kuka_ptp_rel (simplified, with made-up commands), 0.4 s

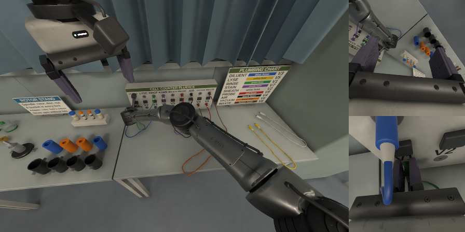R joints 86 10 -119 45 40 -60 -78, 806 -224 66, 71 -51 -49, -58 -82 0, 12. L joints 137 -1 -106 64 139 -98 62, 471 -76 477, 0 0 -100, 0 100 0, 94. Torso joints 257. Base. Camera 220 -51 605, 51 -44 -74, -65 -76 0

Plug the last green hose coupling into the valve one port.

R: PTP_REL {A1 0.05, A2 0.05, A3 0.07, A4 0.08, A5 0.17, A6 -0.04, A7 -0.17}
R: GRIP(27.3)
